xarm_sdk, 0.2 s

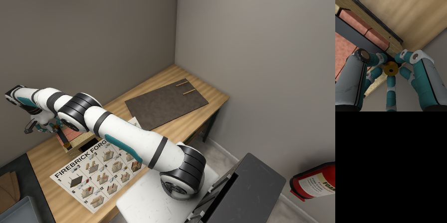R 749 268 180, 0 0 -100, 97 -24 0, 35, tips 0 -26 146, 24 -8 147, 15 21 147, -15 21 147, -25 -8 146. Base. Camera -3 136 899, 43 -43 -79, -70 -71 0
arm.set_servo_cartesian([749.1, 268.0, 179.7, -179.9, 0.2, 76.4])
arm.set_gripper_position(191)
arm.move_thumb(0.0, -25.8, 146.3)
arm.move_index(24.2, -8.0, 146.8)
arm.move_middle(15.0, 21.1, 146.7)
arm.move_ring(-14.7, 20.8, 146.7)
arm.move_little(-24.8, -8.3, 146.4)
base.move(0.0, 0.0, 0.0)

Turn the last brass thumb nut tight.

arm.set_servo_cartesian([749.3, 267.7, 179.2, -179.8, 0.2, 103.4])
arm.move_thumb(0.0, -25.3, 146.9)
arm.move_index(23.7, -8.1, 146.3)
arm.move_middle(15.4, 20.5, 146.8)
arm.move_ring(-15.2, 20.3, 146.8)
arm.move_little(-25.0, -8.2, 146.4)
base.move(0.0, -0.2, 0.0)
